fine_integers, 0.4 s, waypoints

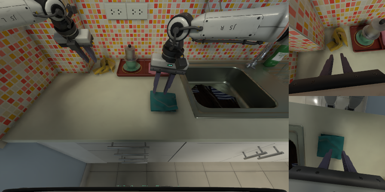R 487 -72 81, 1 11 -99, 6 99 11, 40. L 663 287 139, 43 2 -90, 5 -100 0, 30. Base. Head 0 49. Camera 148 0 428, 66 0 -75, 0 -100 0
48746,-7226,8054,1009,31331,1739,3950,66272,28711,13929,-30531,-816,-6845,2981,0,0,0,7,8486

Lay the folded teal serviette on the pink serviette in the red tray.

48584,-3981,4217,817,31409,-13,3950,66270,28699,13944,-30536,-811,-6851,2981,-2,-7,-2,7,8482
